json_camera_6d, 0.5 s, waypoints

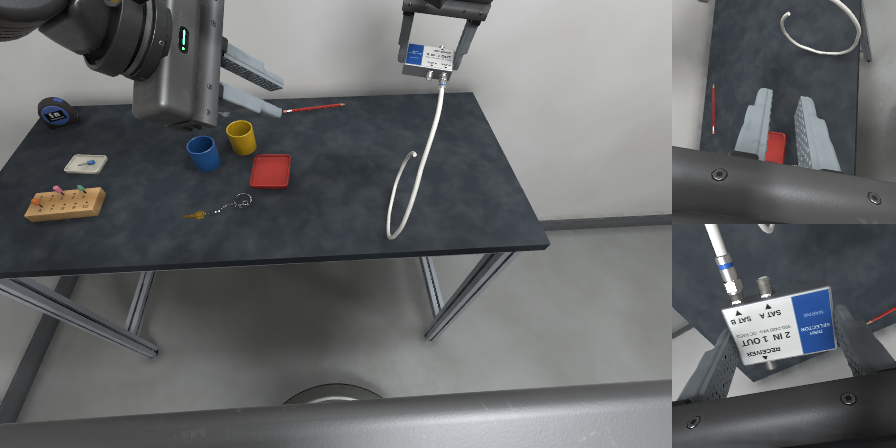R 148 -266 502, 0 45 89, -98 -19 10, 74. L -72 -135 337, 57 3 82, -7 100 2, 20. Camera 1342, 0 -57 -82
{"right": {"position": [0.148, -0.266, 0.502], "rotation": [-0.217, 0.871, -0.441, -0.976, -0.194, 0.096], "gripper": 0.074}, "left": {"position": [-0.072, -0.135, 0.337], "rotation": [0.818, 0.064, -0.572, -0.067, 0.998, 0.015], "gripper": 0.020}}

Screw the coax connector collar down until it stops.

{"right": {"position": [0.122, -0.314, 0.532], "rotation": [0.374, 0.874, -0.309, -0.927, 0.353, -0.123], "gripper": 0.065}, "left": {"position": [-0.072, -0.135, 0.337], "rotation": [0.818, 0.064, -0.572, -0.067, 0.998, 0.015], "gripper": 0.020}}
